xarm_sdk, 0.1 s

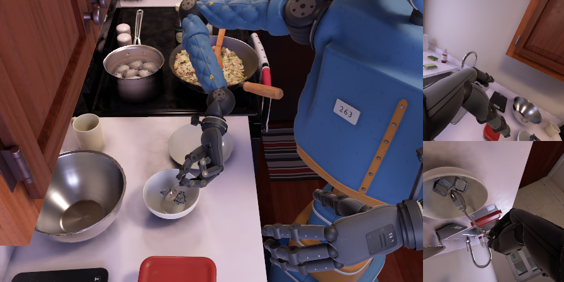R 470 -247 170, 100 -1 2, 2 77 -64, 0, tips 17 40 123, 24 55 124, 6 52 124, -14 43 56. L 529 76 406, 2 -87 -49, -100 2 -9, 96, tips 17 13 122, 29 -106 124, 6 -107 125, -18 -107 121. Camera 864 223 909, -51 -49 -71, -70 72 0
right.set_servo_cartesian([470.5, -246.6, 169.6, -87.9, 50.2, -89.0])
right.set_gripper_position(0)
right.move_thumb(16.6, 40.5, 123.2)
right.move_index(24.2, 54.8, 124.4)
right.move_middle(5.6, 52.3, 124.4)
right.move_ring(-13.5, 42.5, 56.1)
left.set_servo_cartesian([528.9, 75.6, 406.0, -169.8, -60.3, -100.2])
left.set_gripper_position(850)
left.move_thumb(16.8, 12.6, 122.0)
left.move_index(29.1, -105.9, 123.5)
left.move_middle(5.6, -106.9, 124.6)
left.move_ring(-18.0, -107.0, 121.0)

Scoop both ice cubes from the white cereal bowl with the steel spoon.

right.set_servo_cartesian([470.8, -246.5, 169.3, -87.9, 50.1, -89.1])
right.move_thumb(19.3, 63.0, 113.3)
right.move_index(22.2, 36.0, 115.4)
right.move_middle(5.6, 48.4, 122.6)
right.move_ring(-13.4, 42.2, 56.4)
